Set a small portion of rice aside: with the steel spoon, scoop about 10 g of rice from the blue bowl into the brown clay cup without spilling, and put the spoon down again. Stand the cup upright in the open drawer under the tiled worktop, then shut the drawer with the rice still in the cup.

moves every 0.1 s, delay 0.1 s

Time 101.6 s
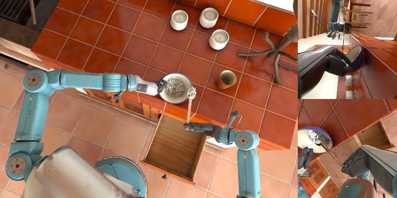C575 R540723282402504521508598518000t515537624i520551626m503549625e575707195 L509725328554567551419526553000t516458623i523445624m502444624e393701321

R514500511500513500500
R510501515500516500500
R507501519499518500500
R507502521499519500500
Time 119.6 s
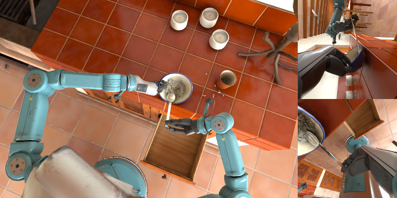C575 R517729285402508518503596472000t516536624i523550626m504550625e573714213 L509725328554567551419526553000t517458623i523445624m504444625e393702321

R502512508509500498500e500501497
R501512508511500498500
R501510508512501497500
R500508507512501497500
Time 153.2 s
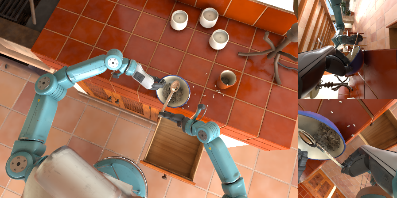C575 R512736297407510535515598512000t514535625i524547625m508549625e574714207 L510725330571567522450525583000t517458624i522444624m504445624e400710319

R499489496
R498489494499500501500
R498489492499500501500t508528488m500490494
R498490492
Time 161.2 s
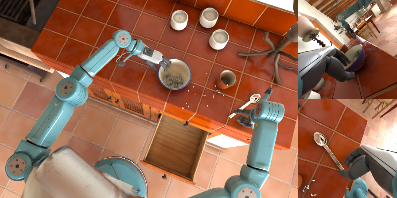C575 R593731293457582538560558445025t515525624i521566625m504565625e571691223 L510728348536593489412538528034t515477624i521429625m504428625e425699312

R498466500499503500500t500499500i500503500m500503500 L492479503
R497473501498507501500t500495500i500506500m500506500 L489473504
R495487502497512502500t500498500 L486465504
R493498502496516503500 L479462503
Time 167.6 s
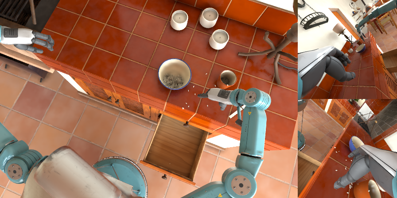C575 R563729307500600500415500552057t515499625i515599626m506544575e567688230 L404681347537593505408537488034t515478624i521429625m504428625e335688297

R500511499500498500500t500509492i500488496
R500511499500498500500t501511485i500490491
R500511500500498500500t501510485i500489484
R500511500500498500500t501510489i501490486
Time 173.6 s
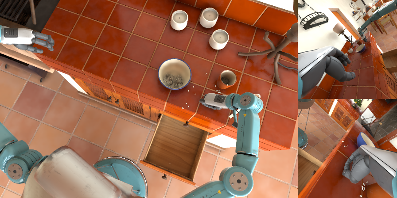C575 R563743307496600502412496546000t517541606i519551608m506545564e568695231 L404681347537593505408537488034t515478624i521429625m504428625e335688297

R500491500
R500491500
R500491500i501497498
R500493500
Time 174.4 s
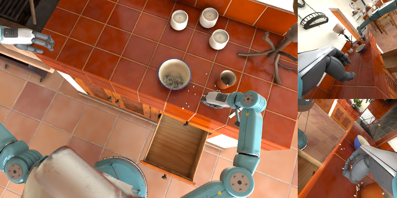C575 R563738307496600502412496546000t517541607i519551608m506544565e568693231 L404681347537593505408537488034t515478624i521429625m504428625e335688297

Ri501499499m500500502
R500498500t501501499
R500491502t501499499i500502499m500500503
R501482504t500496500i499505500m500500505
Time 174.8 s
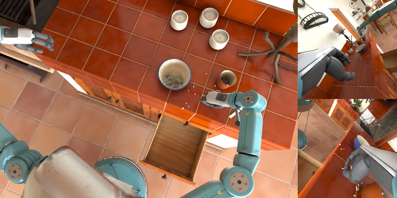C575 R563737307496600502412496546000t517540606i520552608m506544568e567692232 L404681347537593505408537488034t515478624i521429625m504428625e335688297

R503472507501500500500t500492501i499510501m500500506
R505466509t500495500i499506500
R506466512503502499500t500492500i498508500
R509469515505504497500t500496500i499503500
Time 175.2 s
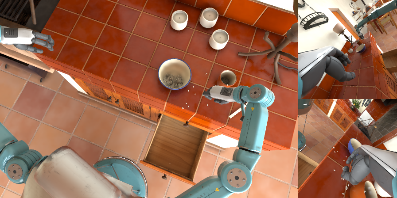C575 R565725311496600503412495547003t517534607i519560608m506544574e565689235 L404681347537593505408537488034t515478624i521429625m504428625e335688297

R512476516507507496500t500492500i499507500
R514484517509508495500t500496500i499504500
R516489519511509494500t500494501i499507500
R516492520512510494500t500497500i500503500
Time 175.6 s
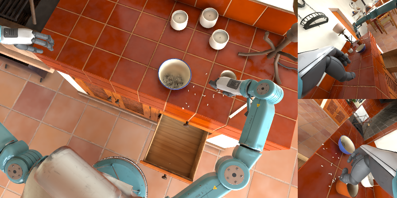C575 R570716318504599515416495555013t517527606i517567608m506544574e562684239 L404681347537593505408537488034t515478624i521429625m504428625e335688297

R516493519512511494500t499495500i499505500e505496489
R516494518512511494500
R515494517511509494500t499496500i499504500
R512496515509507495500t500497500
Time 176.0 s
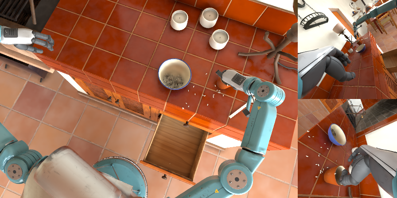C575 R579713327517594531426491567021t516522607i517572608m506544574e563683235 L404681347537593505408537488034t515478624i521429625m504428625e335688297

R508497511507506497500i500502500
R505498506505504498500
Rt500499500
hold
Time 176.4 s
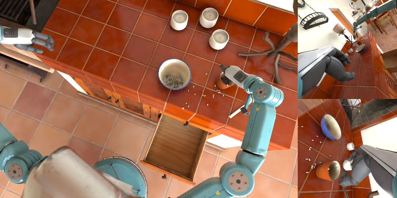C575 R581711331522590536430489570024t517520607i516574608m506544574e564683234 L404681347537593505408537488034t515478624i521429625m504428625e335688297

R500500500
hold
hold
Rt500497506i500506508m499500508
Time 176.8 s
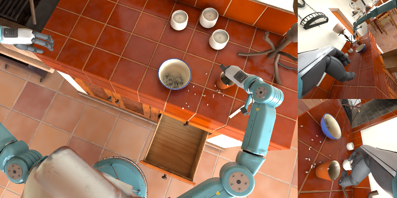C575 R581711331522590536430489570025t517519607i516574608m506544574e564683234 L404681347537593505408537488034t515478624i521429625m504428625e335688297

Rt503487515i501517516m498508528
Rt499476516i502526515m498534546
Rt499474510i504521508m498557541
Rt500481503i504511502m500547524
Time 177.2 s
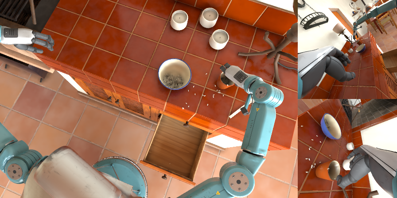C575 R581711331522590536430489570073t517498624i518600625m503572620e564683234 L404681347537593505408537488034t515478624i521429625m504428625e335688297

Rt499490499i503506499m501533505
Rm500515500
hold
Rt499499500
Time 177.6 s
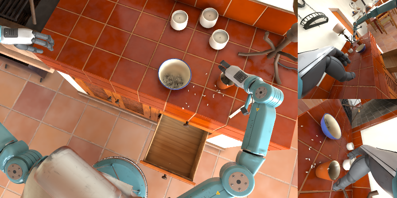C575 R581711331522590536430489570096t516488623i521604625m504605626e564683234 L404681347537593505408537488034t515478624i521429625m504428625e335688297

hold
hold
hold
R501508501
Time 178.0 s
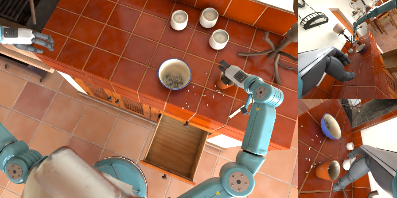C575 R581711331522590536430489570096t515488623i521604625m504606626e564683234 L404681347537593505408537488034t515478624i521429625m504428625e335688297

R501516502
R501522502
R501524502
R502525503
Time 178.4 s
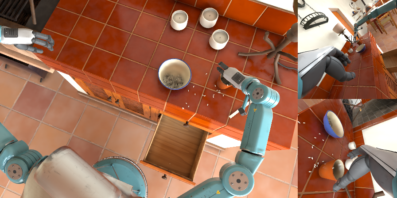C575 R582720332522590536430489570096t515488623i521604625m504606626e565687234 L404681347537593505408537488034t515478624i521429625m504428625e335688297

R502525503
R501522502
R501518501
R501510501
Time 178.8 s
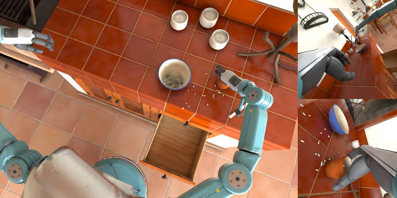C575 R582728332522590536430489570096t515488623i521604625m504606626e566691234 L404681347537593505408537488034t515478624i521429625m504428625e335688297

hold
hold
Rt500503501i500497501m500497500
Rt500505502i500495501m500495500
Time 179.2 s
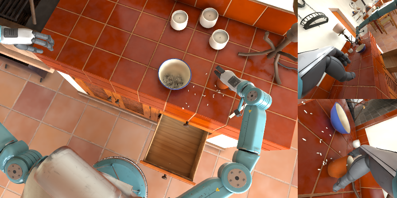C575 R583730333522590536430489570096t515488623i521604625m504606626e566692234 L404681347537593505408537488034t515478624i521429625m504428625e335688297

Ri500496500
Rt500504501m500496500
Rt499505500i500505499m500496500
R500501500i500508498m500495500
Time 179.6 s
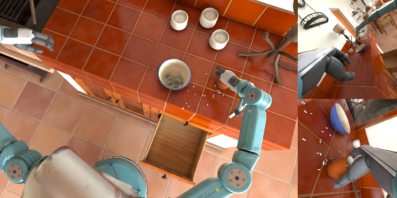C575 R583730333522590536430489570089t515494625i521597627m504600625e566692234 L404681347537593505408537488034t515478624i521429625m504428625e335688297

Rt500504500m500495500
Rt500504500m500495500
Rt500504500m500495500
Rt500504500m500495500
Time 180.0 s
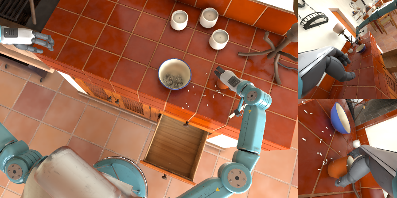C575 R583730333522590536430489570084t515500625i521604625m504594625e566692234 L404681347537593505408537488034t515478624i521429625m504428625e335688297

Rt500504500m500495500
Rt500504500m500495500
Rt500504500m500495500
Rt500504500m500495500
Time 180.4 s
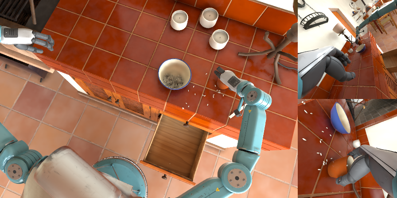C575 R583730333522590536430489570077t515504625i521604625m504588625e566692234 L404681347537593505408537488034t515478624i521429625m504428625e335688297

Rt500504500m500495500
Rt500504500m500495500
Rt500502500i500497501m500499500
Rt500508500i500493502m500498499
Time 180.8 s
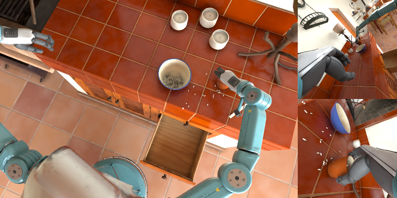C575 R583730333522590536430489570074t515506625i521604625m504585626e566692234 L404681347537593505408537488034t515478624i521429625m504428625e335688297

Rt500514500i500489503m500496499
Rt500516499i500490502m500494499
Ri500493501m500492499
Rm500491499
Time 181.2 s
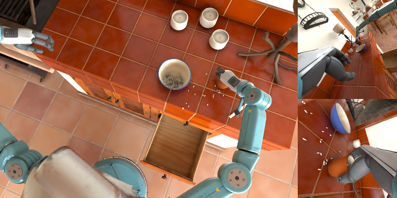C575 R583730333522590536430489570066t515509625i521594627m504587625e566692234 L404681347537593505408537488034t515478624i521429625m504428625e335688297

Rt500514499m500489499
hold
hold
R500493500 L507502496502501500500t500506500i500494500m500495500
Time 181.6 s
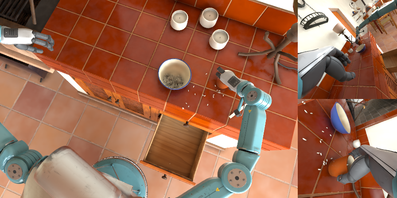C575 R583730333522590536430489570064t516510625i521592627m503586625e566692234 L404681347537593505408537488034t515478624i521429625m504428625e335688297

R499488500 L515504492504502499500t500511500i500488500m500489500
R498485498500499500500 L525506487507504499500t500516500i500484500m500484500
R496487495 L534509483509506499500t500518500i500483500m500482500
R490491490500497500500 L541511479511507499500t500519500i500482500m500482500
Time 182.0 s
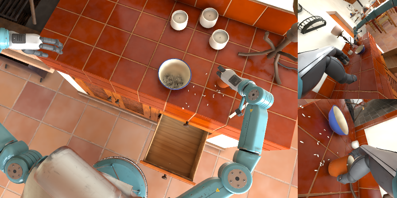C575 R582725332522590536429489570064t516510625i521592627m503586625e566689234 L414683342538592512408539497065t515493625i521413626m504413625e334690297

R483495483500494500500 L544511477513507499500t501518499i500483499m500482500
R477498477500492501500 L545511475513508498500t501514498i500488498m500487500
R473499474500490501500 L546512475513508498500i500493499e507497508
R471499473500490500500e510499473 L546512476513508499500t500503499
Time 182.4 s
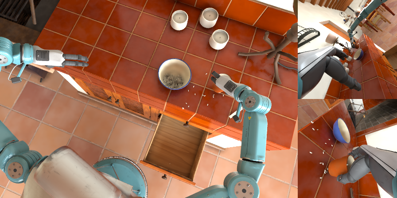C575 R574724325519590538423489563064t516510625i521592627m503586625e569689226 L431687333541588523409540513096t515510623i521396624m504395625e335691298

R471500473500490500500e508498476 L545512477513508499500
R471499473500490501500e506498476 L545512476513508498500
R472499473499490501500t498514499m501489499e505502479 L545512476513508498500
R475500476499491500500e504503483 L545512476513508499500
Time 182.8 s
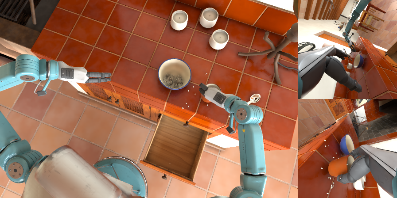C575 R561724314513590541415489551064t516510625i521592627m503586625e573689215 L450692323546582535412537531096t515512623i521394624m504394625e341688303

R480502481500492500500e503503486 L546513477513508499500
R487503488500495501500 L546513477513508498500
R493504493500497501500 L545512476513508498500
R496505497 L545512477513507499500
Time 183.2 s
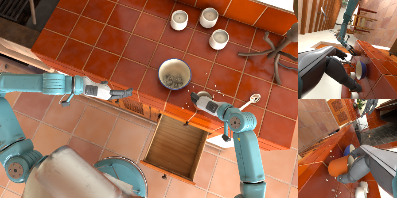C575 R553725306509590542410489543064t515510625i521592628m504586626e574690208 L472698312553572545418530549096t515512623i521394624m504394625e358684312

R498506499 L545513478513507499500
R499507499 L545512477513508498500
R499508499 L545512477513508498500
R500508499 L545513477513508499500e551503508
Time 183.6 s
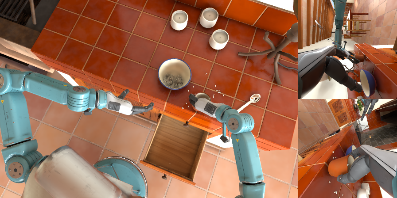C575 R552728306509590542410489542064t515510625i521592628m504586626e574691208 L492703302560561551425521563096t515512623i521394624m504394625e379684318

R500508500 L545513478513507499500e551503504
R500504500 L545512478513507499500e551505501
R500501500 L544512478513508498500e550506497
L541512481512507498500
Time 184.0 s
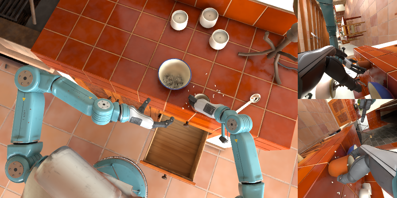C575 R552730306509590542410489542064t515510625i521592628m504586626e574692207 L509707293566552554432510573096t515512623i521394624m504394625e395685319

L536510483511506499500
L527508488508504499500
L518505492505503499500
L508503497
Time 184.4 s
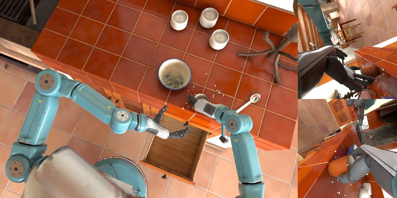C575 R552730306509590542410489542064t515510625i521592628m504586626e574692207 L523711286571543555438501579096t515512623i521394624m504394625e412687316

hold
L500500501
hold
hold
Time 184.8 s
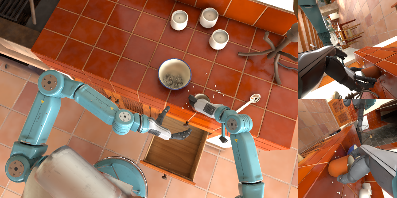C575 R552730306509590542410489542064t515510625i521592628m504586626e574692207 L524711285572542555439500579096t515512623i521394624m504394625e414687315

hold
hold
hold
hold
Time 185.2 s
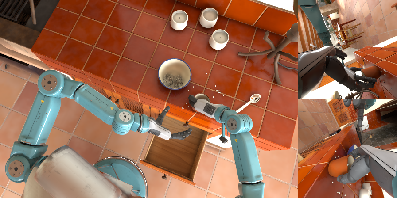C575 R552730306509590542410489542064t515510625i521592628m504586626e574692207 L524711285572542555439500579096t515512623i521394624m504394625e414687315

Rt500514499
hold
hold
hold
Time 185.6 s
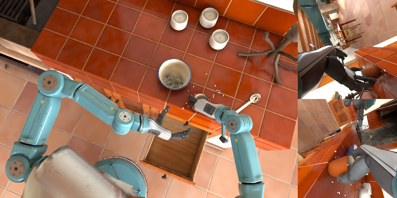C575 R552730306509590542410489542064t515510625i521592628m504586626e574692207 L524711285572542555439500579096t515512623i521394624m504394625e414687315

hold
hold
hold
hold
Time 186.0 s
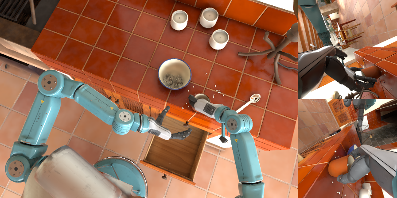C575 R552730306509590542410489542064t515510625i521592628m504586626e574692207 L524711285572542555439500579096t515512623i521394624m504394625e414687315

hold
hold
hold
hold
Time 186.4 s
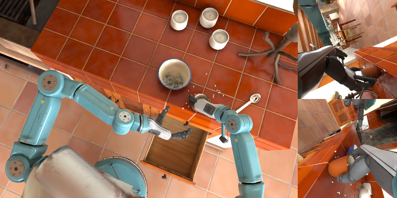C575 R552730306509590542410489542064t515510625i521592628m504586626e574692207 L524711285572542555439500579096t515512623i521394624m504394625e414687315

hold
hold
hold
hold
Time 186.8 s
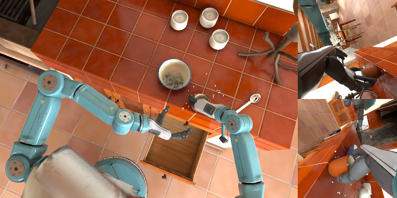C575 R552730306509590542410489542064t515510625i521592628m504586626e574692207 L524711285572542555439500579096t515512623i521394624m504394625e414687315

hold
Rt501512499i499500500m500490499
Rt500505500i499500500m500496500
Rt500499500i500501500m500501500
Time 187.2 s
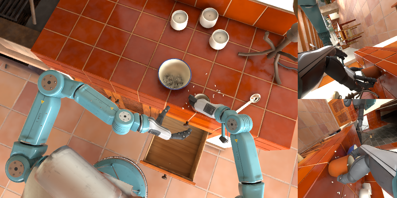C575 R552730306509590542410489542065t515509625i520592627m504587626e574692207 L524711285572542555439500579096t515512623i521394624m504394625e414687315

hold
Rt500498500i501502500m500502500
Rt500498500i500502500m500502500
Rt500495500i500504499m500505500
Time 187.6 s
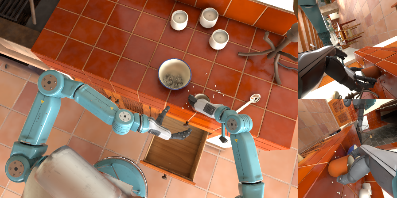C575 R552730306509590542410489542069t515507625i521595627m504589626e574692207 L524711285572542555439500579096t515512623i521394624m504394625e414687315

Rt500486500i500507498m500512500
Rt500485499i500510497m500513499
Ri500513496
Ri500508498
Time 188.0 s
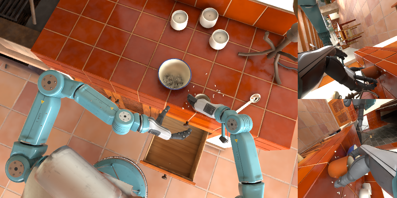C575 R552730306509590542410489542092t515494625i521602626m504601625e574692207 L524711285572542555439500579096t515512623i521394624m504394625e414687315

Ri500502499
Rt500499500
hold
hold
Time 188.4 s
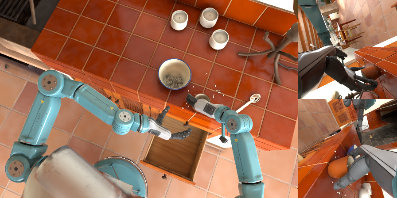C575 R552730306508590542410489542096t515490624i521606624m504603625e574692207 L524711285572542555439500579096t515512623i521394624m504394625e414687315

hold
Ri500499500
Ri500498501
Ri500497501
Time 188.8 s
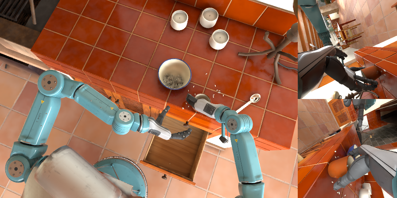C575 R552730306508590542410489542096t515491624i521605624m504603625e574692207 L524711285572542555439500579096t515512623i521394624m504394625e414687315

Ri500498501
hold
R500494499
R500486498
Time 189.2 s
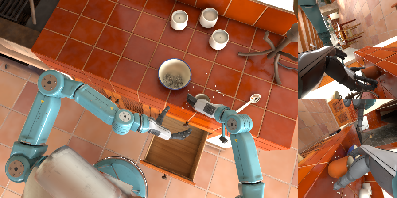C575 R552730306508590542410489542096t515491624i521604625m504603625e574692207 L524711285572542555439500579096t515512623i521394624m504394625e414687315

R499478497
R499472497
R500470497
R500471496
